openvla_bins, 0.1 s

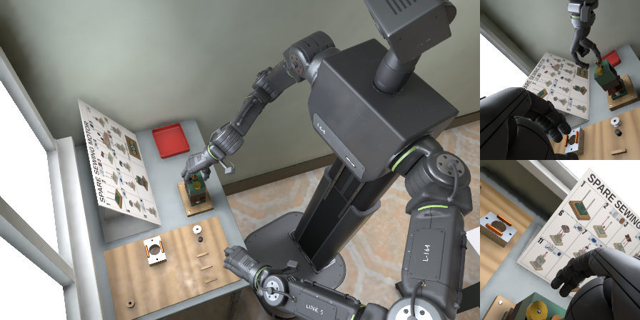R -138 62 1188, -7 55 83, -98 12 -17, 34, tips 13 16 105, 20 63 106, 6 63 105, -8 34 56, -18 33 50. L -10 270 980, -28 35 90, 67 74 -8, 19, tips 12 -24 104, 20 -55 105, 5 -55 105, -8 -34 56, -18 -33 50. Base. Camera 1220, 8 -55 -83

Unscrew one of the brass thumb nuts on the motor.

127 131 134 128 128 128 108 128 128 128 128 128 128 128 128 128 128 128 128 128 128 128 128 128 128 128 128 128 61 128 128 128 128 128 128 128 128 128 128 128 128 128 128 128 128 128 128
